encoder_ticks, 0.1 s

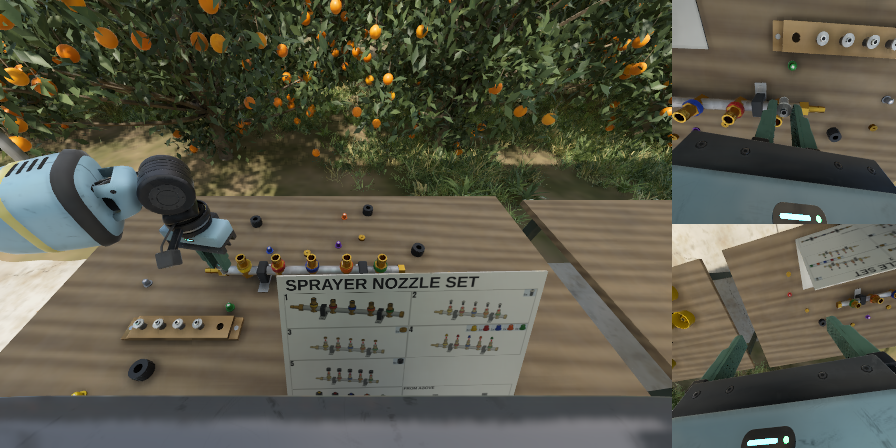R joints 20 128 21 102 133 -100 22, 348 -414 468, 0 0 -100, 0 100 0, 110. L joints 111 55 -98 116 89 -84 50, 432 255 155, 0 -1 -100, 17 98 -1, 20. Torso joints 467. Base. Camera 154 0 566, 69 0 -72, 0 -100 0
2279,3506,2288,3203,3556,907,2303,110,3316,2674,938,3363,3066,1088,2623,20,467,0,0,2048

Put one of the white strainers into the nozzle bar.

2279,3506,2288,3203,3556,907,2303,110,3322,2619,957,3270,3088,1069,2648,0,467,0,0,2048
